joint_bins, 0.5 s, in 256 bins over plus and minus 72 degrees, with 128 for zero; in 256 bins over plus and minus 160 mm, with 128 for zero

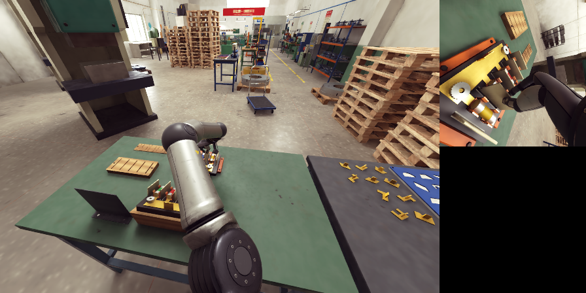R joints 123 45 -75 75 96 -63 -129, 251 -685 933, -7 -27 -96, 99 -9 -5, 0, tips 13 32 104, 14 44 105, 6 37 54, -9 35 47. Torso joints 771. Base. Head -80 38. Camera 65 -88 1456, 14 -78 -62, -98 -17 0

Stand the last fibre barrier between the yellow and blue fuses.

128 129 130 128 128 128 127 0 128 128 128 128 128 128 128 128 128 128 128 128 128 128 128 128 128 128
